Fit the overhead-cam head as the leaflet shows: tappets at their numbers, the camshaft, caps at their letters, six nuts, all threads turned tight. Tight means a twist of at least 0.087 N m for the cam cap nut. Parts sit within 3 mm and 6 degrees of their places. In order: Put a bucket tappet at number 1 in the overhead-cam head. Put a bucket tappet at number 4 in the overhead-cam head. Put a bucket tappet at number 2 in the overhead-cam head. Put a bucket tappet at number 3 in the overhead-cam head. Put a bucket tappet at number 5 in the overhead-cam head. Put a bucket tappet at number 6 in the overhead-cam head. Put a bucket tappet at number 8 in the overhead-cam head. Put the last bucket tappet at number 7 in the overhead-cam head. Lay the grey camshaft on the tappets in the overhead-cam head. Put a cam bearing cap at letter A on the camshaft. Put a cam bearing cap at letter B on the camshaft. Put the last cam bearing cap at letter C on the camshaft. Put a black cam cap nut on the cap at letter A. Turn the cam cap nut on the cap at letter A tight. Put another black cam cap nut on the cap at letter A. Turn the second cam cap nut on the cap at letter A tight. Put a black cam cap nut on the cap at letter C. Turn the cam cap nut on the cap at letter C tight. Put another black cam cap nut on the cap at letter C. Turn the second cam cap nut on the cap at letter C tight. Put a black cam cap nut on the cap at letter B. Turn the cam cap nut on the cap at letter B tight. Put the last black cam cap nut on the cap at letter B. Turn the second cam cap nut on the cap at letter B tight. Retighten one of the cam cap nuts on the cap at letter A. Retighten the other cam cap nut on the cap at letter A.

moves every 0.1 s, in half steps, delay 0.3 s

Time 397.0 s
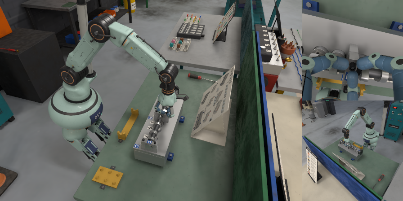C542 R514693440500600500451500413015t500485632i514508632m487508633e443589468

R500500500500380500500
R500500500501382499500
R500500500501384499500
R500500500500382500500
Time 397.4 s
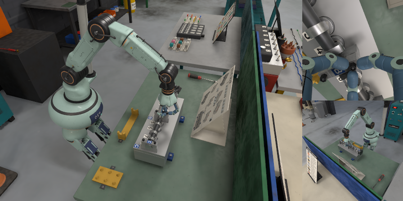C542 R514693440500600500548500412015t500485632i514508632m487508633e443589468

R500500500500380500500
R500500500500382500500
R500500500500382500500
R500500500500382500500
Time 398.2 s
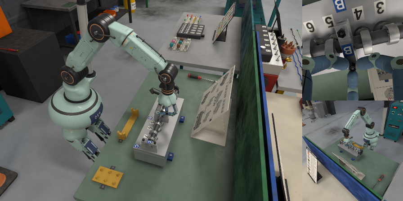C542 R514693441501600501577499564015t500485632i514508632m487508633e443589468

R500500500500380500500
R500500500500380500500
R500500500500390500500
R500500500500430500500
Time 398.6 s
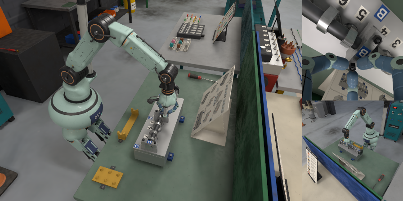C542 R514693440500600501510499600015t500485632i514508632m487508633e443589468

hold
hold
hold
R500498500499472499500i499500500
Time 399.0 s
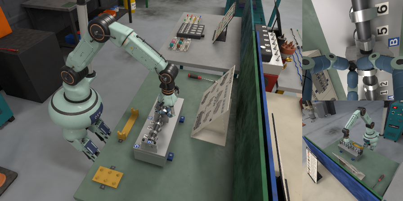C542 R514693440500600500448500585015t500485632i514508632m487508633e443589468

R500498500500450497500t500505500i496498500m504497500
R500498500501464499500
R500500500500488500500i496498500m504498500
Rt500499500i496498500m505498500
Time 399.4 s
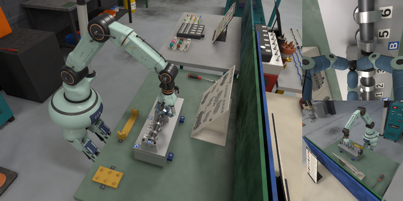C542 R514693441501600500433500574014t500485632i513507632m487507633e443589468

Ri498499500m500500499
Rt500506496i492495494m508495493
R500502500500508500500t500514491i485491486m516491485
R500500500500546500500t500518487i480488479m522488479
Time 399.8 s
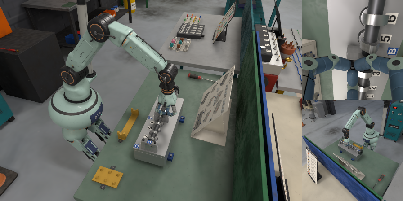C542 R514693441501600500429500570008t500487633i510506633m490505633e443589468

R500500500500588500500i480489480m520488480
R500500500500608500500t500514489i481490482m518488483
R500500500500612500500t500516488i480489480m520487481
R500500500500612500500
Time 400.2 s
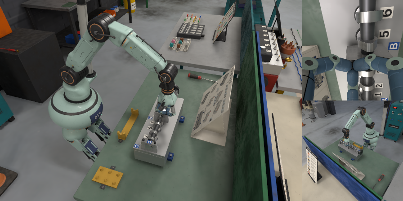C542 R514693441501600500456500590005t500490632i509505632m491506632e443589468

R500500500500610500500
R500500500501612499500
R500500500501610499500
R500500500501610501500
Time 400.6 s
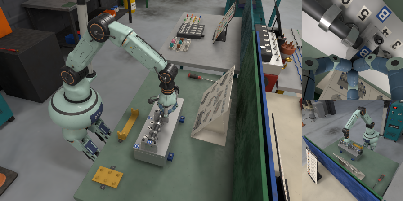C542 R514693440501600500537500593005t500490632i509505632m491506632e443589468

R500500500501610501500
R499500501500610500500
R499500501500610500500
R500500500500612500500
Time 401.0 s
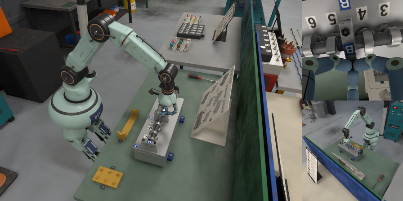C542 R514693440501600500589499545005t500490632i509505632m491506632e443589468

R500500500501610499500
R500500500501610499500
R500500500500612500500
R500500500500610500500
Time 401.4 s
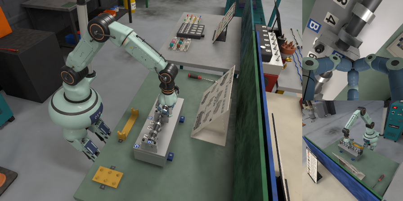C542 R514693440501600500594499465005t500490632i509505632m491506632e443589468

R500500500500610500500i479489479m519486481
R500500500500610500500
R500500500500610500500
R500500500501612499500
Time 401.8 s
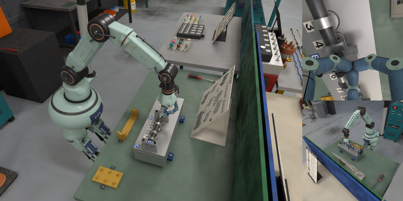C542 R514693440501600500526500404005t500490632i509505632m491506632e443589468

R500500500501610499500
R500500500500610500500
R500500500500608500500
R500500500500598500500
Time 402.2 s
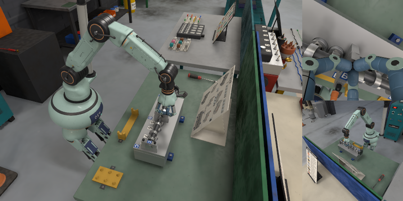C542 R514693440501600501447501415005t500490632i509505632m491506632e443589468

R500500500500580500500
R500500500500564500500
R500500500500552500500
R500500500500544500500
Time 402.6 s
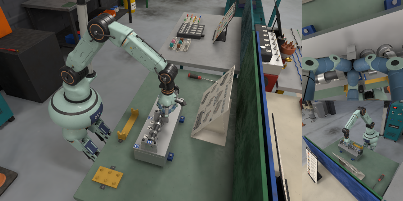C542 R514693440501600501404501471005t500490632i509505632m492506632e443589468

R500500500500536500500
R500500500500522500500i478490478m518484481
hold
hold
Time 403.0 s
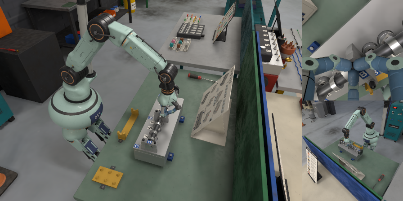C542 R514693441501600501400501504005t500490632i510504632m492507632e443589468

Rt500512490i481492484m514487486
Rt500504497i493497495m505495496
Rt500499500i501500500m499500500
Rt500497500i503502500m497502500
Rt500495500i505503500m495503500
Rt500495500i504504500m494502500
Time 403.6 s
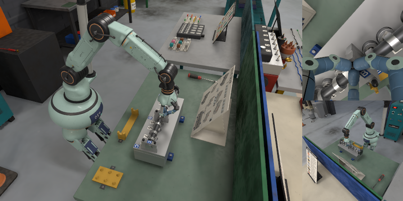C542 R514693441501600501400501507006t500489632i511504633m492507632e443589468

Ri502503500
Rt500499500i500502500m498500500
R500500500499494501500t500501500i499500500m500498500
R500500500499462501500i498500500
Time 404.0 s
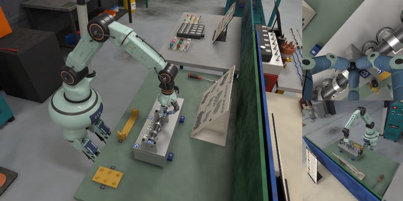C542 R514693441501600501400501508016t500484633i515507633m487509632e443589468

R500500500500426503500m501499500
R500500500501408501500i499500500
R500500500500406500500
R500500500500404500500
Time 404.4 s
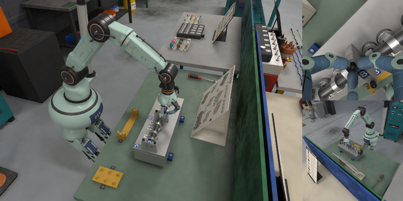C542 R514693440501600500400501496016t500484633i514508633m486508632e443589468

R500500500500404500500
R500500500501404501500
R500500500501410501500t500505500i496497500m504497500
R500500500500444500500
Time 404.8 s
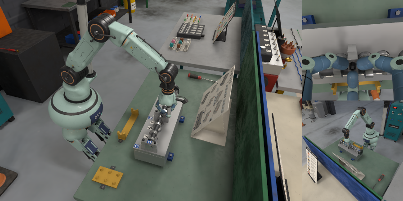C542 R514693440500600500426500432015t500484633i513508633m487508632e443589468

R500500500500480500500t500505500i496497500m504497500
Rt500499500i495498500m505498500
Rt500503497i495497496m505497496
Rt500510492i487492488m513493488
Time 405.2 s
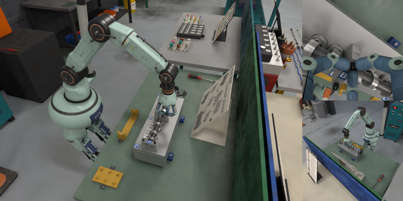C542 R514693440500600500477500403009t500488633i511506633m489506633e443589468

Rt500516488i480489480m520489480
Rt500514490i482490483m518490483
Ri481489482
Rt500516488i479488479m520488480
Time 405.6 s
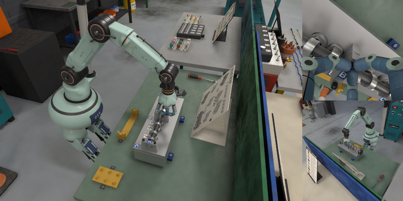C542 R514693440500600500479500402005t500489632i509505632m491505632e443589468

hold
R500500500500502500500
R500500500500516500500t500515488
R500500500500530500500
R500498500500532500500
R500498500500528500500
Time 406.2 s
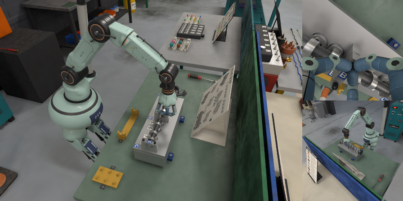C542 R514693440500600500474500404005t500490632i509505632m491505632e443589468

R500498500499524499500
R500500500499522499500
R500500500500520500500
R500500500500518500500
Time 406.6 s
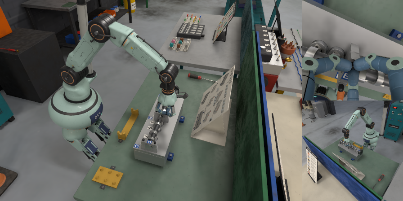C542 R514693441500600500454500411005t500490632i510505632m492506632e443589468

R500500500500518500500
R501500499500518500500
R501500499500512500500
Ri477490478m518485480
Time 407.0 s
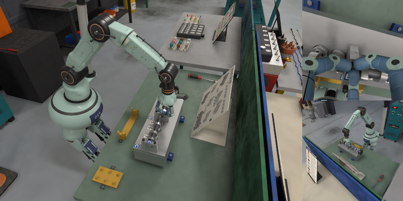C542 R514693441500600500444500417006t500489632i511504633m492507632e443589468

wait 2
R501500499500502500500t500508494i487494490m510491491
Rt500501500i499500500m501500500
Rt500498500i502501500m498501500
Rt500496500i504502500m496502500
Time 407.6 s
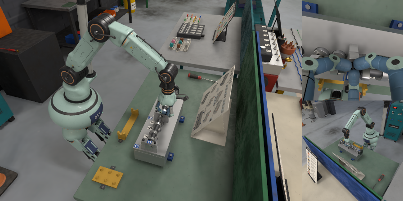C542 R514693441500600500438500421006t500489632i511504633m492507632e443589468

Rt500495500i504503500m496502500
R500500500i503502500
Ri501502500m497501500
Rm498500500
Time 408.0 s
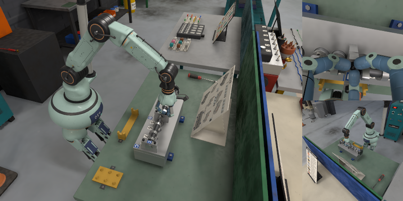C542 R514693440500600500438500422011t500486632i513505633m490508632e443589468

R500498500i499501500m498499500
R500486503500496500500i499501500
R500474506500490500500t500499500i500501500m499499500
R501478516501470501500m499500500
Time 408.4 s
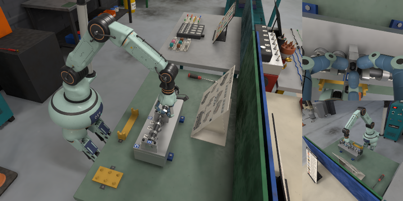C542 R514693440500600500437500422017t500484632i515507633m487509633e443589468

R503490527501446501500
R505496539500426500500
R503496545500414500500
R502496547501408501500
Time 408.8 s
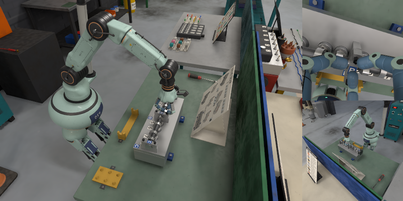C542 R514689444500600500457500410018t500483633i515508633m486509633e442587470

R502496547501406501500
R505496547503406500500
R505496547503408500500
R502496547500408500500
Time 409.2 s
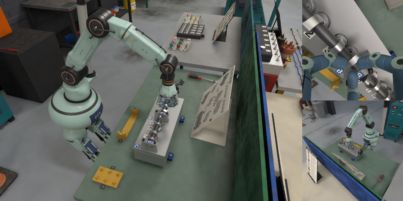C542 R515688454500600500522500403018t500483633i515508633m485509633e441586474

R502496547500408500500
R503496548501406501500
R503496548501406501500
R505496547501406501500
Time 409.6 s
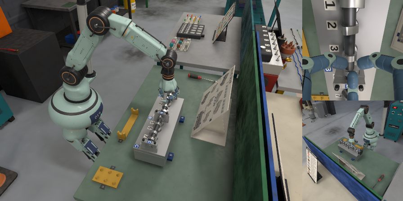C542 R515687464500600500579499439018t500483633i515508633m485509633e440584478

R503498545501408501500
R503498548501410499500
R503498548501410499500
R504500550501408501500
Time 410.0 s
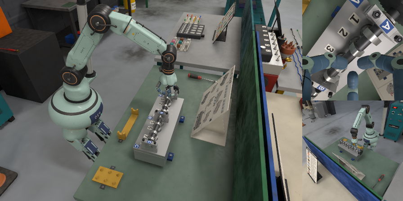C542 R516686474500600500600500506018t500483633i515508633m485509633e440584482

R504502553501408501500
R504504550500414500500
R502506544500422500500
R500514530501448501500
